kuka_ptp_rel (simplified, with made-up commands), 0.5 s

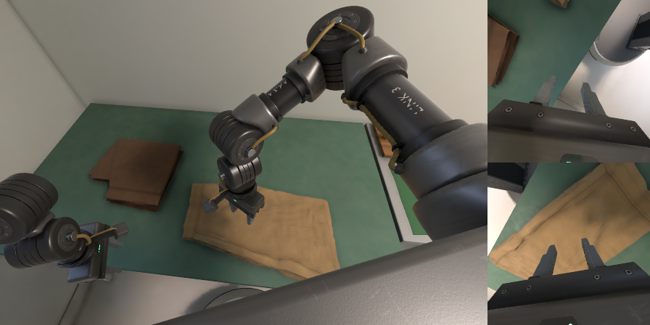R joints 94 6 -118 118 -62 -5 73, 370 -77 110, -7 -1 -100, 81 58 -6, 48. L joints 92 41 -123 142 -63 -30 90, 335 254 112, 10 -9 -99, -99 5 -11, 50. Torso joints 765. Base. Head -14 53. Camera 122 -18 692, 58 -15 -80, -25 -97 0

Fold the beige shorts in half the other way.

R: PTP_REL {A1 -0.66, A2 -8.36, A3 0.03, A4 -14.24, A5 0.01, A6 5.63, A7 -17.43}
L: PTP_REL {A1 -0.01, A2 0.05, A3 0.00, A4 -0.01, A5 0.02, A6 0.00, A7 -0.07}
